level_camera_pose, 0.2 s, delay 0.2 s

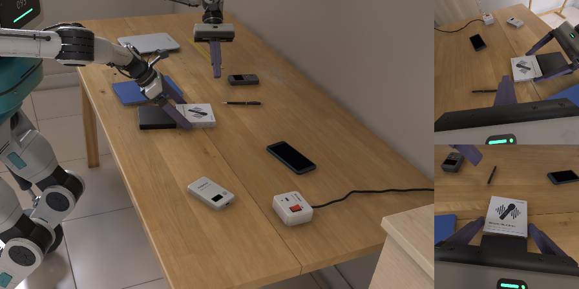R -47 799 1363, 66 75 12, 17 0 -98, 128. L 49 706 1473, 13 70 -70, -98 0 -18, 0. Base. Camera 817, 4 55 83, 100 -7 0
R488700591566575512517500402128 L512676618513570430402500482000 B500500500

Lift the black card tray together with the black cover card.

R472699588552585509518500402128 L514685610
